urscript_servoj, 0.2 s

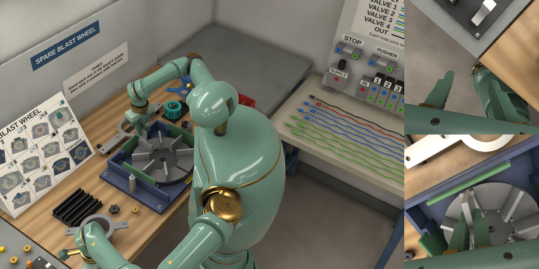R joints 71 78 -64 131 124 -115 -42, 351 -332 123, 0 0 -100, -74 -68 0, 8. L joints 113 61 -117 115 116 -88 72, 431 297 91, 1 -1 -100, -12 -99 1, 54. Torso joints 334. Base. Camera 178 1069 1438, -4 -73 -69, -100 0 5
servoj([1.2417, 1.3596, -1.1199, 2.2950, 2.1706, -2.0045, -0.7381]) # right
rq_move(237) # right
servoj([1.9639, 1.0599, -2.0478, 2.0108, 2.0322, -1.5302, 1.2489]) # left
rq_move(131) # left
set_torso([0.334])
set_base([0.000, 0.000, 0.0000])

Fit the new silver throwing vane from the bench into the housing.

servoj([1.2398, 1.3629, -1.1171, 2.3149, 2.1848, -2.0080, -0.7625]) # right
rq_move(255) # right
servoj([1.9640, 1.0603, -2.0480, 2.0117, 2.0312, -1.5302, 1.2495]) # left
